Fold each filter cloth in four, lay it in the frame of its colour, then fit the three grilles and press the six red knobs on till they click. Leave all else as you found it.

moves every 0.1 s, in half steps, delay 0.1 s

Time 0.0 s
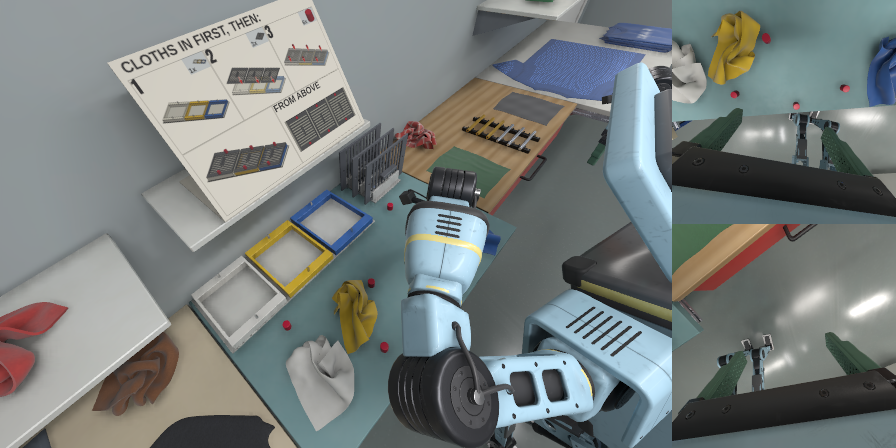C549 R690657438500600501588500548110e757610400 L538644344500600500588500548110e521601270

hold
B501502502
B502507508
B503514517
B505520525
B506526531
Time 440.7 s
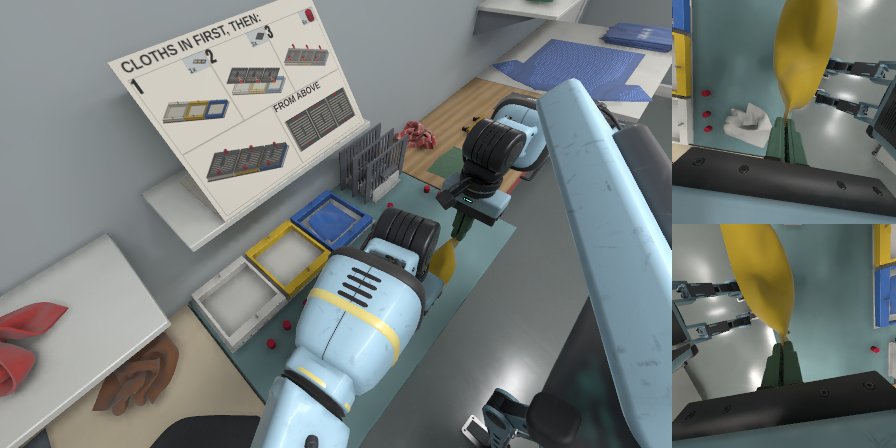C549 R552630349492599492428500570003e618597393 L518631313508599507572500431002e479577240

hold
hold
hold
R501500497
R502500496 L501500497
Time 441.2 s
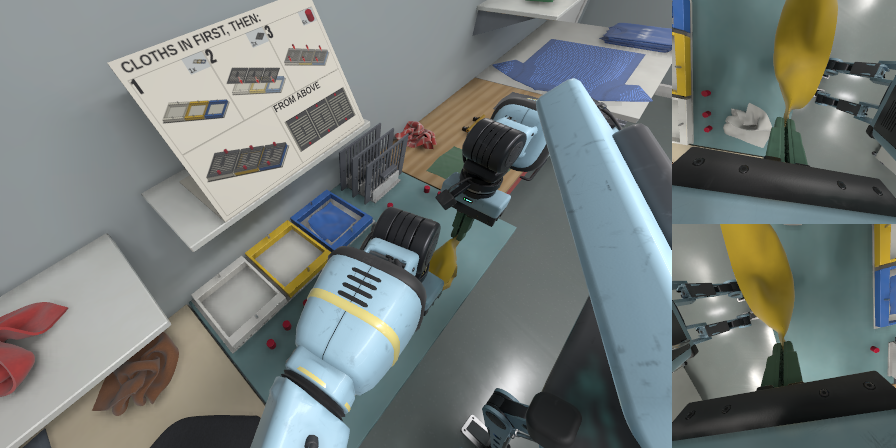C549 R552630349492599492428500570003e618597393 L518631313508599507572500431002e479577240

R507502496 L505502492
R512504493499498498500 L510504489
R518506484 L517506482499500498500
R527506479496500498500e511498503 L522506475498500497500
R532508475496500498500e515496502 L526508470498500497500
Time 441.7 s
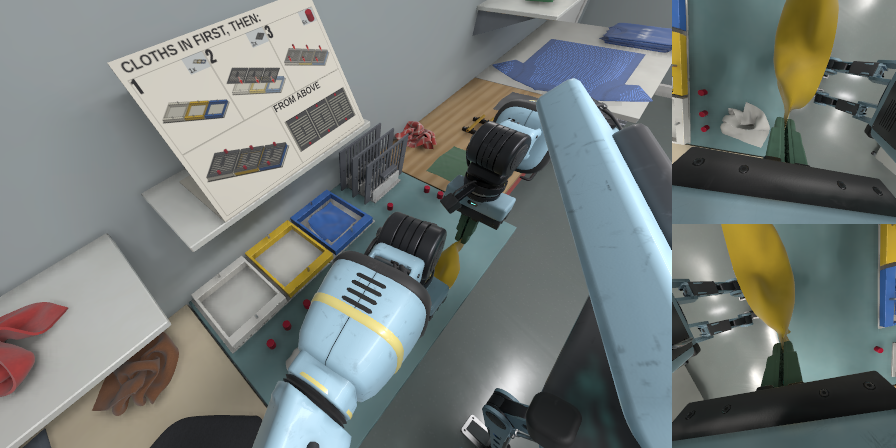C549 R555631347493599492428501569003e619597393 L520632311508599507572499431002e478578239

R534508474498500497500 L528508469498500497500
R532510473498500497500 L528510469496500498500
R531510474495500496500 L526510470496500498500
R532508475 L524510471
R528508478498500497500 L523508472498500497500e503494489
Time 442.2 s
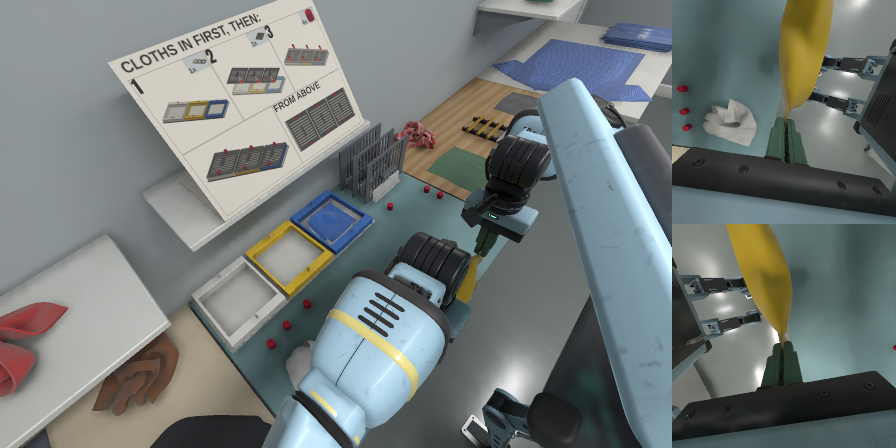C549 R563633339496599489428505569003e623597394 L527634302511599505572496430002e478578236

R522506482 L518506477
R516504488498498497500 L512504485
R507502493 L507502493
hold
R500500500
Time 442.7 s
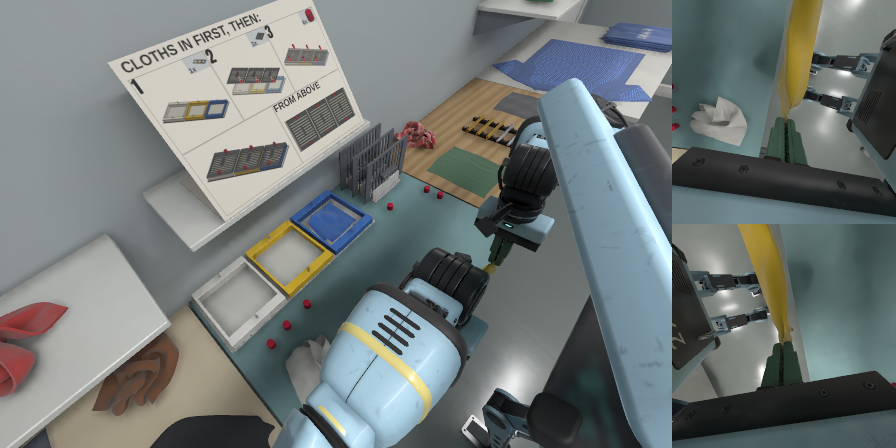C549 R569635335498599488428507569003e623598394 L532636297512599504572494430002e478577234

hold
hold
hold
hold
hold
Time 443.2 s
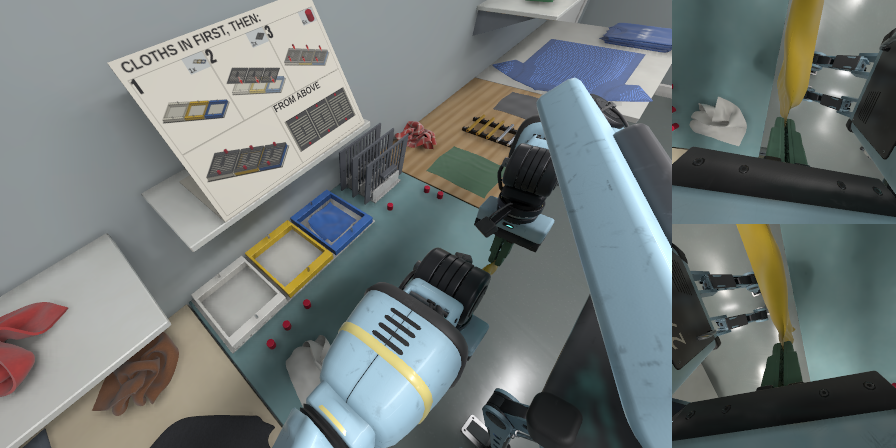C549 R569635335498599488428507569003e624598394 L532636297512599504572494430002e478577234

hold
R502502499 L500502500
R502504499 L502504499497500499500
R503508498 L502508496
R505516497499500498500 L503514493499500498500
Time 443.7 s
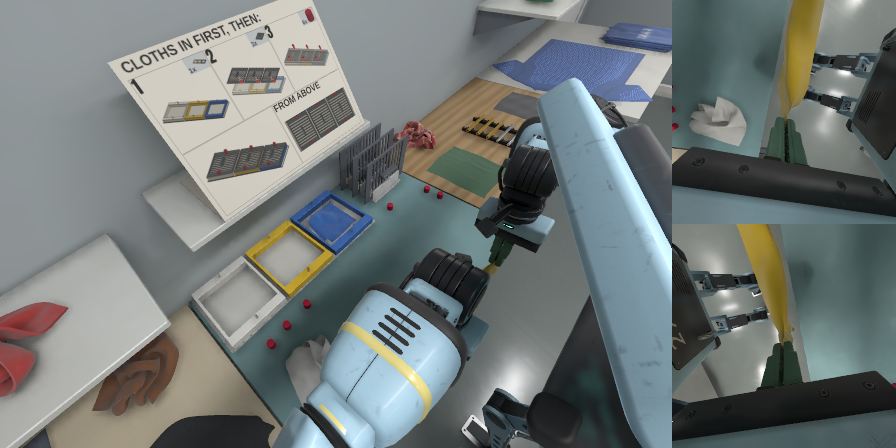C549 R569635335498599488428507569003e624598395 L532636297512599503572493430002e478577235

R508526495496502498500 L505526490498500497500
R511534495 L505534490495498496500
R510542496496500498500e508520505 L506540491
R508548497e508520505 L506546494496500498500
R505552497498500497500 L502552496496500498500
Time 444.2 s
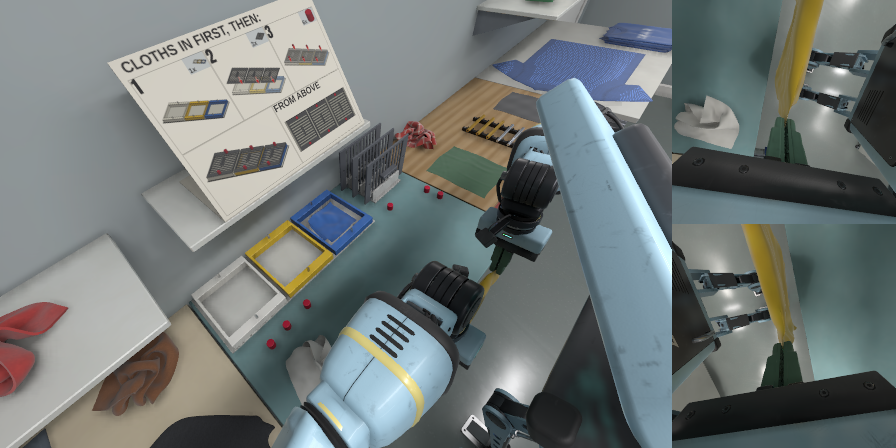C549 R571644334500599485429511569003e625603396 L534645295515599500572489431002e476582236

R502554499 L501554497498500497500e492520510
R498556501499500498500 L497556499498500497500
R496554505497500499500 L493554504
R489552512497500499500 L489552512499500498500
R483550518499500498500 L483548518
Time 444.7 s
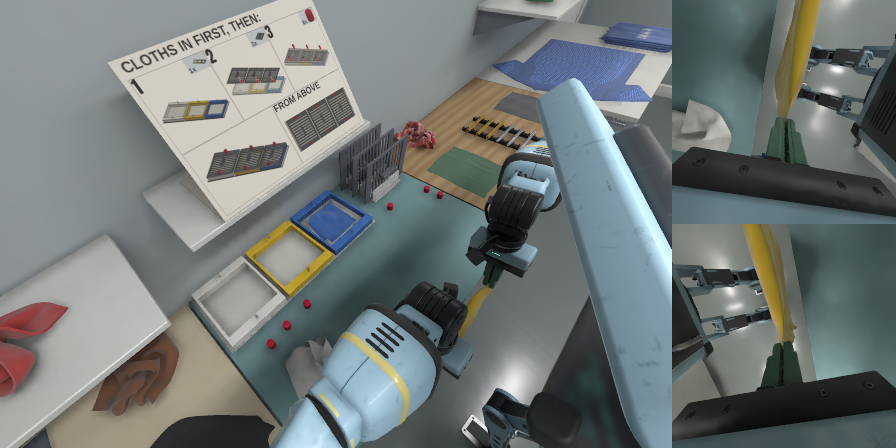C549 R571659334502599483429513569003e625612397 L533660295517599498571486431002e473589240

R477548524 L476546522
R474546526 L474546526e495526515
R472546527 L472546527e496524517
R470546528 L470546528e496522517
R471546530 L470546528
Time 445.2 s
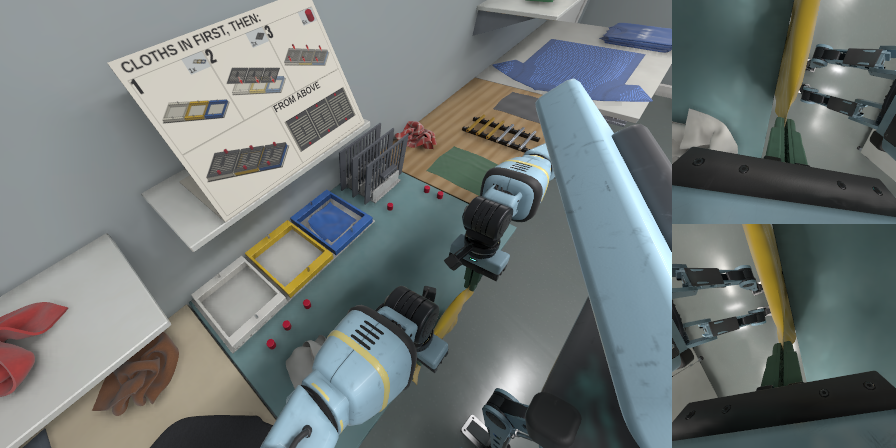C549 R565671340503598483429514569003e625619397 L527672301517598497571486431002e472596243

R473544529e491518496 L470544528
R469538529e491510496 L470536531500500500500
R468538532 L468536532
R466532536 L466532533499500498500
R465524534499500498500 L465526534
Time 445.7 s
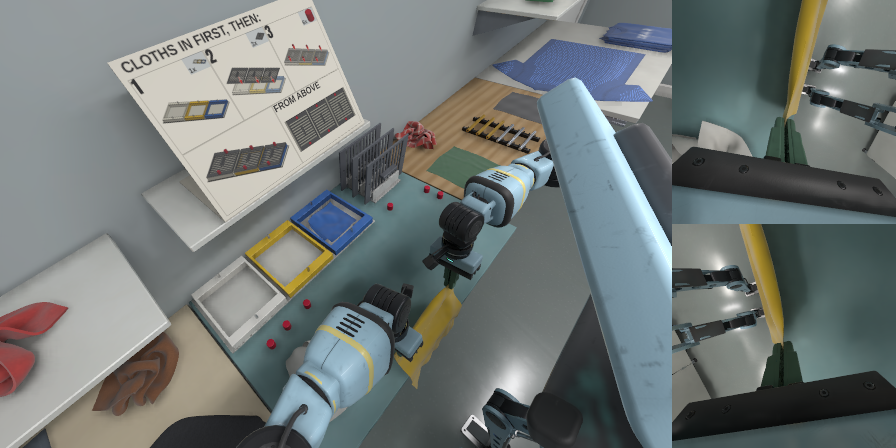C549 R556682349503598483429514569003e622624396 L518683309517598497571485431002e472602248

R463522535 L463522535499500498500
R464522537 L463520535
R464522537499500498500 L464522537499498498500
R464522537 L464522537
R463520535497500499500 L463520535499500498500e508514524
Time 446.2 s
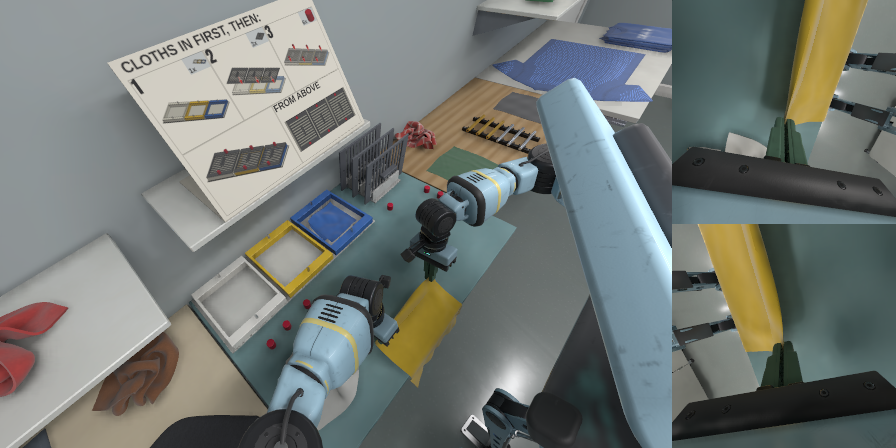C549 R546689358505598481429516569003e616627394 L508690319519598496571483432002e473609253

R463518535e473502491 L465518534499500498500
R466514533499500498500 L466514533498500497500
R468510532498500497500 L468510532498500497500
R470512528495500496500 L469512529495500496500
R470508528496500498500 L470508531495500496500
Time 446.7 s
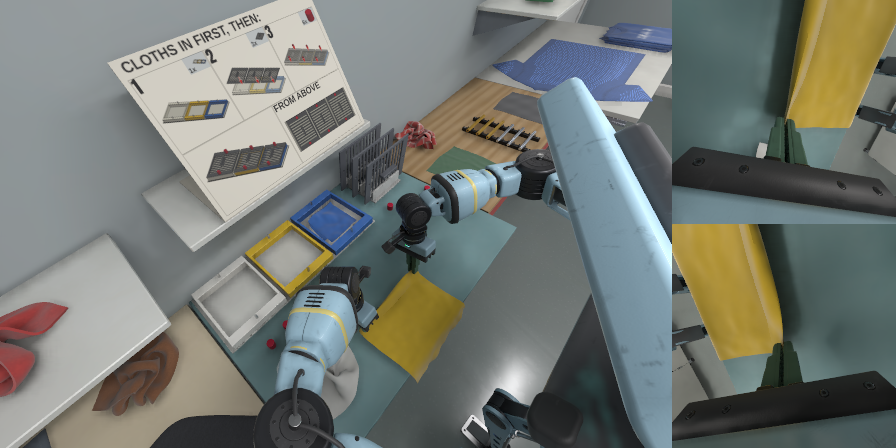C549 R536694368507597478430520568003e607630391 L498695328522597493570479432002e476615261

R471508530498500497500 L471508530
R471508530497500495500 L471508530498500497500
R470508528497500495500 L472508527497500495500
R472506527498500497500 L474506526495500496500
R474506523496500498500 L475506525495500496500
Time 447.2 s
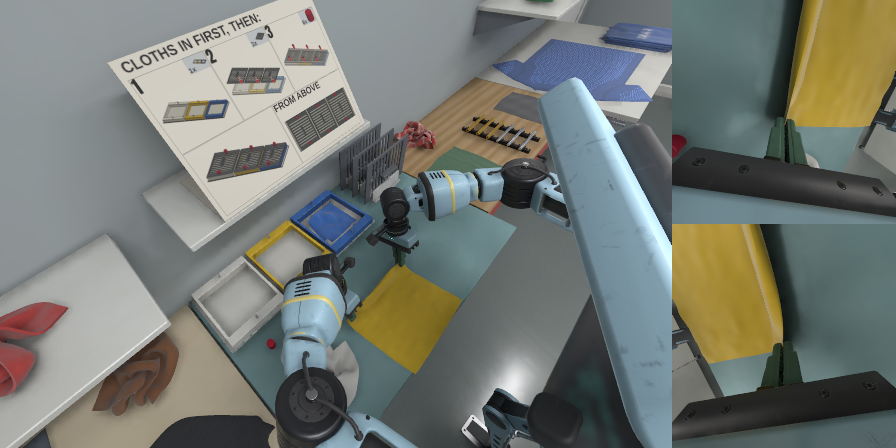C549 R529696375511596475431525567003e599631387 L491697336526596490569474433002e479620267

R478506521495500496500 L477506524495500496500
R479506520497500495500 L479506523496500498500
R478504521497500495500 L479504523496500498500
R479504520497500495500 L479504520497500495500
R483504518498500497500 L483506518497500495500
